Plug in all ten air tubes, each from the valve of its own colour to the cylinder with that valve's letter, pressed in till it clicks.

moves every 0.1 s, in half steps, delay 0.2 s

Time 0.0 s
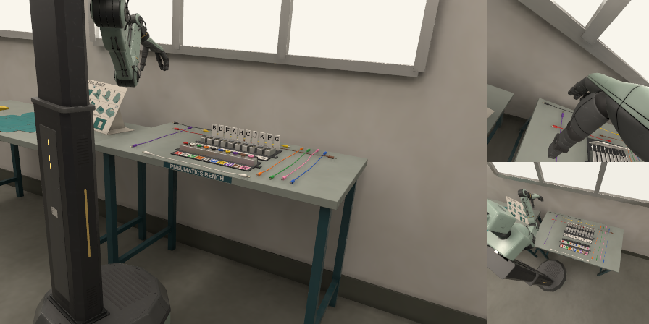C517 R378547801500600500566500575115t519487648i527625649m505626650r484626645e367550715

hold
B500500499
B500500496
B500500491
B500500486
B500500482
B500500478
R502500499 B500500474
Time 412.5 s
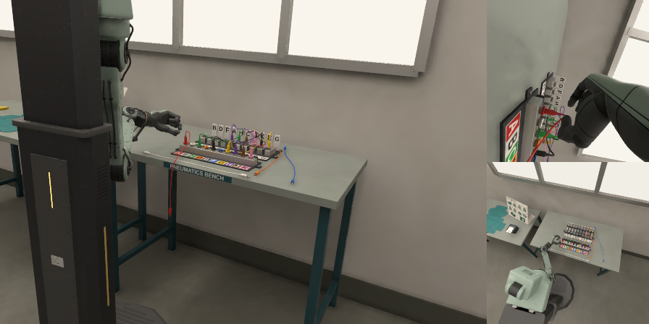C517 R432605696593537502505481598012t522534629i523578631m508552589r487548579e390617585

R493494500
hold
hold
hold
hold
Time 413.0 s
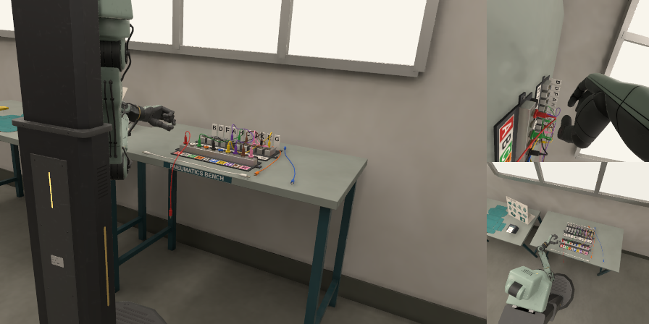C517 R427602695593537502505481598012t522534629i523578631m508552589r487548579e389617587

hold
hold
hold
hold
hold
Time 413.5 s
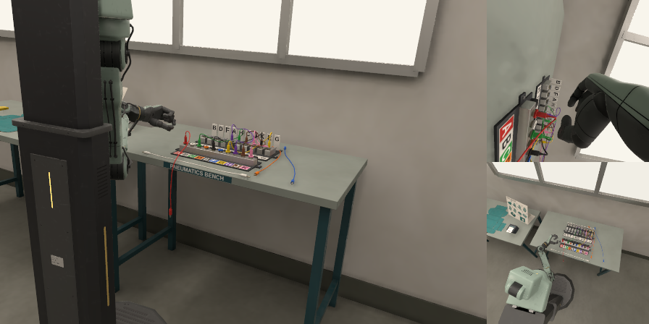C517 R427602695593537502505481598012t522534629i523578631m508552589r487548579e389617587

hold
hold
hold
hold
hold
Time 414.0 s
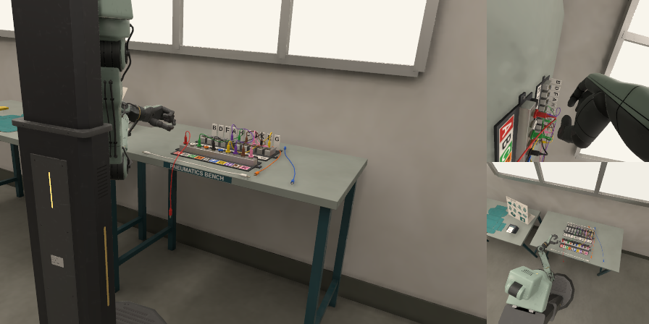C517 R427602695593537502505481598012t522534629i523578631m508552589r487548579e389617587

hold
hold
hold
R498500497
R492502481499504498500t500498500i500502500
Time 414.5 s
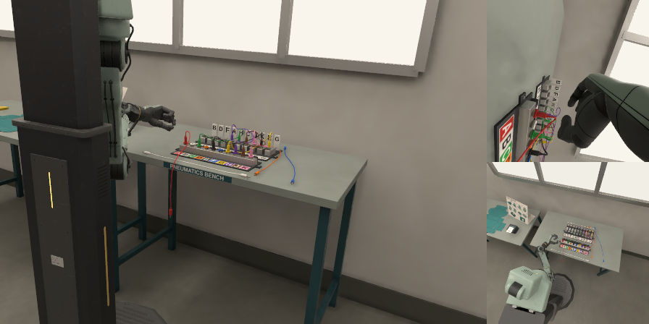C517 R427602695593537502505481598012t522534629i523578631m508552589r487548579e389617587

R487506463499508498500
R480510446499512498500
R475512435498514497500
R467516423496516498500
R464522411496518498500
